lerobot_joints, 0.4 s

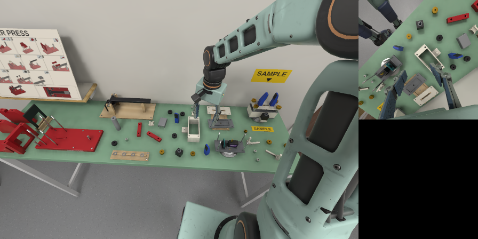R joints -2 22 25 110 -12 51 47, 440 172 143, 0 0 -100, 25 97 0, 72. Torso joints 372. Base. Camera -7 157 653, 61 18 -77, 29 -96 0
{"j1.pos": -1.8, "j2.pos": 21.8, "j3.pos": 25.1, "j4.pos": 110.1, "j5.pos": -11.7, "j6.pos": 50.7, "j7.pos": 47.0, "grip.pos": 52, "t1.pos": 372.0, "forward.pos": 0.0, "left.pos": 0.0, "turn_left.pos": 0.0}

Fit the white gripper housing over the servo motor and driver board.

{"j1.pos": -2.9, "j2.pos": 31.2, "j3.pos": 30.4, "j4.pos": 104.9, "j5.pos": -20.0, "j6.pos": 49.3, "j7.pos": 30.5, "grip.pos": 52, "t1.pos": 372.2, "forward.pos": 0.0, "left.pos": 0.0, "turn_left.pos": 0.0}
